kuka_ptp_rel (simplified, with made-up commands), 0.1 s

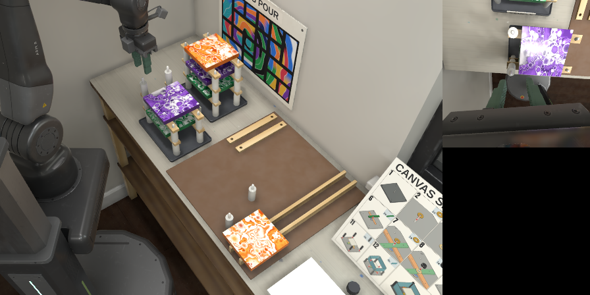R joints 26 23 103 0 54 19, 375 -229 1058, 0 0 -100, -71 -71 0, 35. Torso joints 538. Base. Camera -627 -461 1919, 63 0 -78, 0 -100 0

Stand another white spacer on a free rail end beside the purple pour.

PTP_REL {A1 2.76, A2 -0.07, A3 0.14, A4 0.05, A5 -0.05, A6 -2.40}
